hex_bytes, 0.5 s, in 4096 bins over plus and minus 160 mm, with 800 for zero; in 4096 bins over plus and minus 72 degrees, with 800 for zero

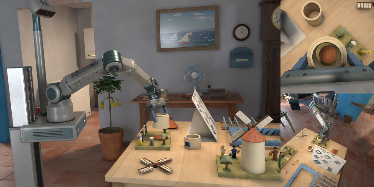R 112 398 1586, 27 91 -32, -76 0 -65, 95. Base. Camera 1347, -1 15 99, 100 4 0

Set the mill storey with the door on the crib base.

6C07E19C77F080381D3B2800800800
